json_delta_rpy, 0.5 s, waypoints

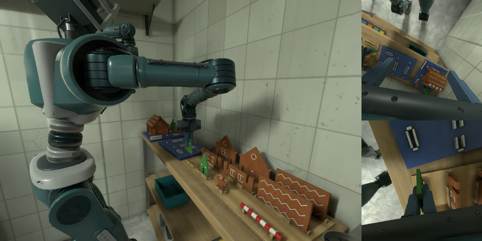R 439 -150 99, 0 1 -100, 96 -27 0, 7. L 308 159 447, 0 0 -100, 0 100 0, 110. Base. Camera -101 -682 385, 66 72 -22, 74 -68 0

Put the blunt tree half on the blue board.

{"right": {"position": {"x": 96.6, "y": 52.2, "z": -2.2}, "rotation": {"roll": 1.7, "pitch": -0.8, "yaw": 2.7}, "grip": 0.00}, "left": {"position": {"x": 0.3, "y": 0.0, "z": -0.3}}, "base": {"forward": -0.1, "left": -0.2, "turn_left": 0.0}}
